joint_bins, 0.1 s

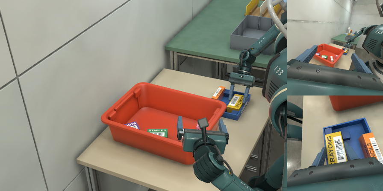R joints 44 93 -92 99 -37 44 -114, 283 -397 48, 13 63 -76, 98 -21 0, 57. L joints -3 51 43 113 -42 87 -54, 329 323 434, 27 -96 -7, -95 -26 -16, 110. Torso joints 377. Base. Camera 153 1324 1193, 27 -79 -54, -96 -28 -7

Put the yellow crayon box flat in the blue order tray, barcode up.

128 128 128 128 128 128 128 166 128 128 128 128 128 128 128 255 128 128 128 128
